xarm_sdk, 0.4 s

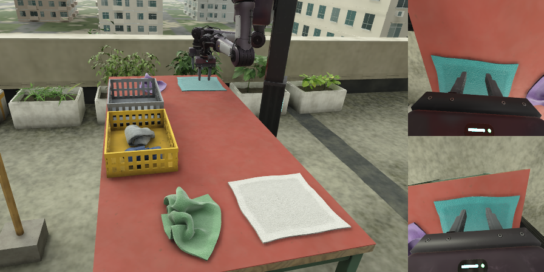R 387 -189 871, -3 6 -100, -88 -47 0, 45. L 284 11 872, 3 -6 -100, 88 47 0, 44. Base. Camera -169 1646 1391, 23 -86 -47, -96 -28 5
right.set_servo_cartesian([387.2, -188.7, 871.0, -180.0, 3.9, -62.1])
right.set_gripper_position(347)
left.set_servo_cartesian([283.6, 11.3, 871.7, 180.0, 3.8, 117.8])
left.set_gripper_position(339)
base.move(0.0, 0.0, 0.0)

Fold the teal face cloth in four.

right.set_servo_cartesian([385.8, -186.1, 842.2, -179.9, 2.5, -62.1])
left.set_servo_cartesian([282.7, 13.4, 842.2, 180.2, 2.6, 118.2])
base.move(-0.1, 0.1, 0.0)
